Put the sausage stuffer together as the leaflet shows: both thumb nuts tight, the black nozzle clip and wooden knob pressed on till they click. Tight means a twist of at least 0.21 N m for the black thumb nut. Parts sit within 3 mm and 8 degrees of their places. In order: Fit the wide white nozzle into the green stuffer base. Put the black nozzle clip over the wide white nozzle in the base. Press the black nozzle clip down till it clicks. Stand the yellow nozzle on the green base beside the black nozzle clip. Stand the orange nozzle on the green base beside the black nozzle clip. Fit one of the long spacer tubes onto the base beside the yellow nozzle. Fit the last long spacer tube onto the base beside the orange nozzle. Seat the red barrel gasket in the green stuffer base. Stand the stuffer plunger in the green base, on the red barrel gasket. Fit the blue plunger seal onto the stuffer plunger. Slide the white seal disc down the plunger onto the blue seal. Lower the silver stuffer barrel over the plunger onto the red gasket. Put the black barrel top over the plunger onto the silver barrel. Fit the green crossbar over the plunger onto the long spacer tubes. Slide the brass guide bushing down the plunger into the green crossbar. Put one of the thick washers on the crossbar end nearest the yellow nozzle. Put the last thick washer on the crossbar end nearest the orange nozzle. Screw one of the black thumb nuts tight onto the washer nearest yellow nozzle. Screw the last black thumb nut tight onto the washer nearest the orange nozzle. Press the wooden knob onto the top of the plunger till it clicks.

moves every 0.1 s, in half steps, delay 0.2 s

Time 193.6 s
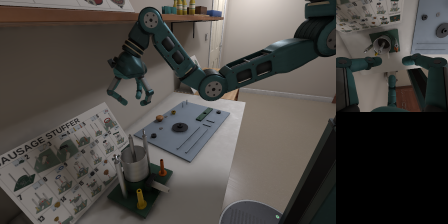C529 R468554378499600501593500536049t500467638i528516638m471517638e529546385

R547544598500516500500t500502500i498499500m502499500
R546552595501516498500t500503500i495497498m505497498
R545560590501516498500t500501499i500500501m501500500
R546562585501516498500t500501498i502501500m499501500
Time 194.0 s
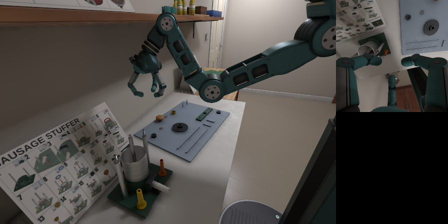C529 R478560399499600500597501525046t500467638i526515636m473515636e536557397

R544566584501516498500
R544568584501514498500
R542570583500514500500
R542572580500516500500
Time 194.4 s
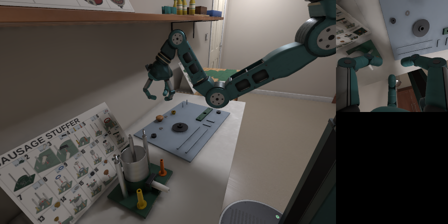C529 R488573417500600500599500513046t500468637i527516636m473515636e546567406

R542574580500516500500
R540576579500514500500
R539578577500514500500
R538580576502516501500
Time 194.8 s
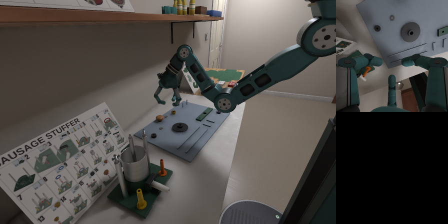C529 R496588434500600500600500502046t500468637i527516636m473516636e558575411

R535584572502516501500
R532588562502516501500
R523590545500516500500
R515584526501514498500
